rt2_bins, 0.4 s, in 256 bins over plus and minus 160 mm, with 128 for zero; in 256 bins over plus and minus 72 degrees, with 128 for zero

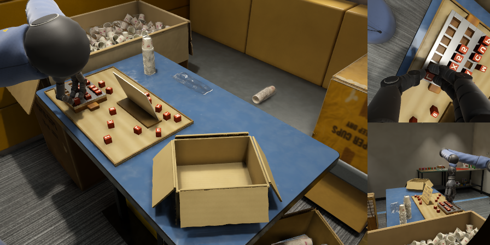R 500 -533 817, 15 5 -99, 96 -27 13, 10, tips 0 -18 176, 15 9 175, -15 20 179. Base. Camera -432 -1117 1492, 77 13 -62, 16 -99 0

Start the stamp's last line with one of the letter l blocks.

0 128 127 129 128 128 128 234 128 122 130 128 130 128 128 139 131 128 128 128
